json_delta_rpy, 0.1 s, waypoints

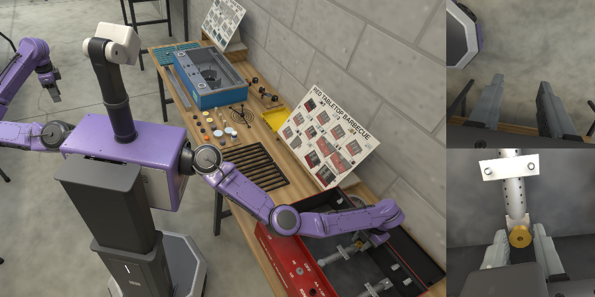R 44 -824 96, 0 0 -100, 79 62 0, 31. L 340 460 316, 0 0 -100, 82 57 0, 40. Base. Camera -498 -361 1052, 68 8 -73, 17 -98 5

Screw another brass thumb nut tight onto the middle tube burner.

{"right": {"position": {"x": -0.4, "y": 0.6, "z": 0.7}, "rotation": {"roll": 0.0, "pitch": 0.0, "yaw": -0.3}, "grip": 0.22}, "left": {"position": {"x": 0.3, "y": 0.0, "z": 0.3}}, "base": {"forward": -0.5, "left": 0.0, "turn_left": 0.0}}
